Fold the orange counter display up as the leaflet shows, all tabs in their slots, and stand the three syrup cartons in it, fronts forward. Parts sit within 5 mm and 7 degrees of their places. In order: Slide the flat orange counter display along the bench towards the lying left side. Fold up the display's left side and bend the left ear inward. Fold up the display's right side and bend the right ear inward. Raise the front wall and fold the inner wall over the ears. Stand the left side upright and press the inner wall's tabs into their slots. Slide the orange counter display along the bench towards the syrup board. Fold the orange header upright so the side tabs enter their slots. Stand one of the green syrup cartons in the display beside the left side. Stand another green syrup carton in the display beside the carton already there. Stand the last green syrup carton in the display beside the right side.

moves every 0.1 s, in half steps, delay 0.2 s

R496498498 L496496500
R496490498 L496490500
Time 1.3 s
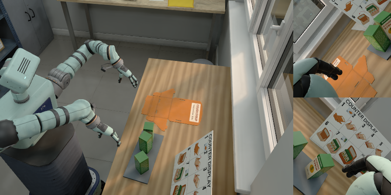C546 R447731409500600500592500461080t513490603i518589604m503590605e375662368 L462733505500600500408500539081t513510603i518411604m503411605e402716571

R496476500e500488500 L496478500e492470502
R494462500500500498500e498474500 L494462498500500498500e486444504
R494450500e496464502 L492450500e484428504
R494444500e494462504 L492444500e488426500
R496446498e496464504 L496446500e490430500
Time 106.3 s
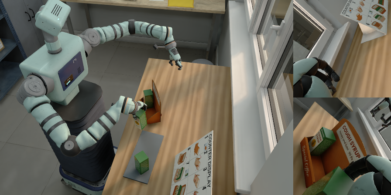C546 R478748462507600505567492574045t513508605i518566605m503566605e408723396 L531725527506599491442510580031t512491591i513431591m505463562e466700601

R480486579506564490500e532536567
R495490586506554492500e547532589
R507496594504536494500
R509502586502520496500
R506502562
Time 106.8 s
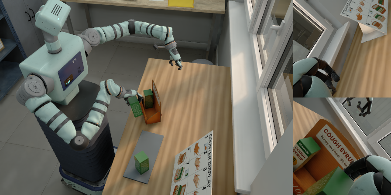C546 R472746484517598505595482527045t512508605i518566605m503566605e412732409 L531725527506599491442510580031t512491591i513431591m505463562e466700601

R503502534
R498498512
hold
hold
hold
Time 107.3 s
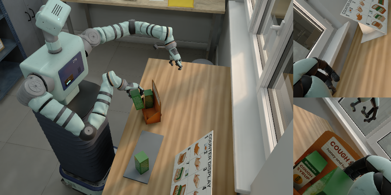C546 R474747496519598504596481522045t512508605i518566605m503566605e418734423 L531725527506599491442510580031t512491591i513431591m505463562e467700601

R514500502
R530502505502500500500
R542502507
R548506509502500500500
R548516509t502511499m500496500
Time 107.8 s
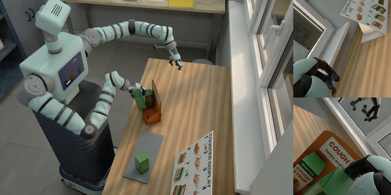C546 R479748497518598505596481522045t512508605i518566605m503566605e419733424 L531725527506599491442510580031t512491591i513431591m505463562e467700601

R540526507504500498500
R522538503
R506546502
R498542500500500500500
R496530498e496506500
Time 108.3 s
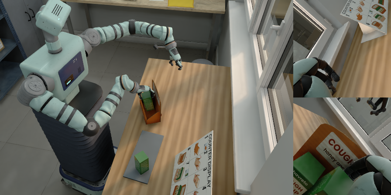C546 R490754499518598506596481521045t514508605i518566605m503566606e421732428 L532725527506599491442510580031t512491591i513431591m505463562e467700601

R496520498e498502498
R498510498e498500500
hold
Rt499511499
R496496500
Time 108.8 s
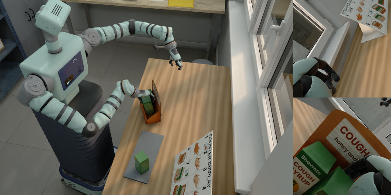C546 R490763499518598506596481521045t514508605i518566605m503566606e420734428 L531725527506599491442510580031t512491591i513431591m505463562e466700601

hold
Rt500508499i500494499m500497499
Rt500503500i500498500m500499500
Rt501500500i500501500m500501500
Rt501499500i500502500m500502500
Rt500499500i500502500m500502500
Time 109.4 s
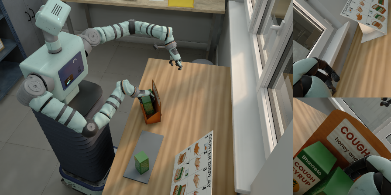C546 R490763499518598506596481521046t513507604i518566605m503566606e419734428 L531725527506599491442510580031t512491591i513431591m505463562e466700601

Rt500498500i500502500m500503500
R498498498t500495500i500507500m500507500
Rt500492500i500510500m500510500
Rt499495500
hold
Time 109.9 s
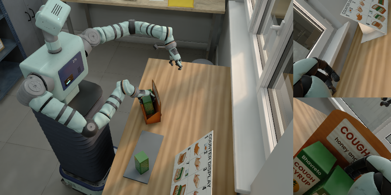C546 R490763499518598506596481521053t513505605i518570605m503571606e419734428 L531725527506599491442510580031t512491591i513431591m505463562e466700601

R496494500
R494486498
R494478498
R492468498
R486458496
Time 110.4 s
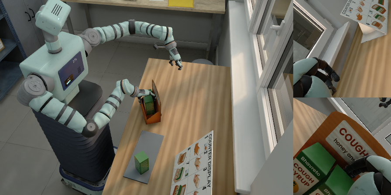C546 R489762499518598506596481521066t513499604i518578605m503579606e420734428 L531725527506599491442510580031t512491591i513431591m505463562e466700601

R468446491
R453438483500504500500
R454444451500514502500e493494468
R463456417498526504500e490488450
R481476395498538506500e482496451
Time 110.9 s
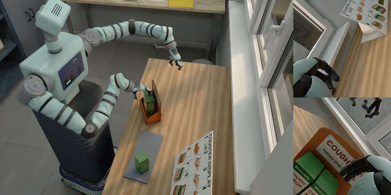C546 R484750497518598506596481520066t513500604i518578605m503579606e420733425 L531725527506599491442510580031t512491591i513431591m505463562e466700601

R496496382498544508500e475506457
R504504378498546508500e471508461
R504504378500546508500e471506463
R502504378500546508500e473504465
R502506376500546508500
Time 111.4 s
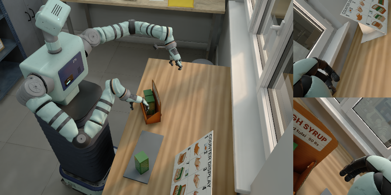C546 R480746466513599500598487483066t513500604i518578605m503579606e414733413 L531725527506599491442510580031t512491591i513431591m505463562e467700601

R504506376500546508500
R504504376500546508500e481484463
R504506374502548506500e483478461
R504504376502546506500
R502504382502544506500
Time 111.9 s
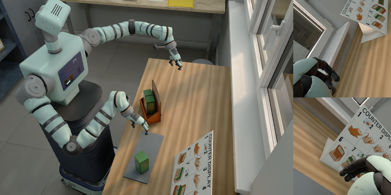C546 R481748432505600498582494444066t513500604i518578605m503579606e406733403 L531725527506599491442510580031t512491591i513431591m505463562e466700601

R501504390502542504500
R499502418502530504500
R498500448502518502500
R499500474500510500500
hold
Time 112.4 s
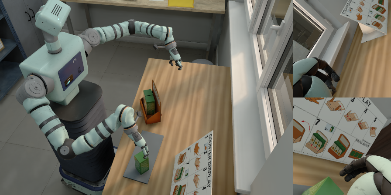C546 R483749406500600500560500420066t513500604i518578605m503579606e403729396 L531725527506599491442510580031t512491591i513431591m505463562e466700601

hold
hold
hold
R496512500
R496528500
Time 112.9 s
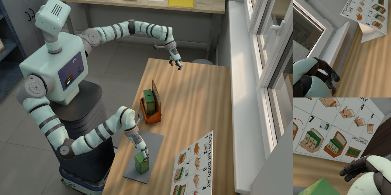C546 R483749403500600500556500417066t513500604i518578605m503579606e403729396 L531725527506599491442510580031t512491591i513431591m505463562e466700601

R496538498
R498542498
R498538500
R496530500
R496516500
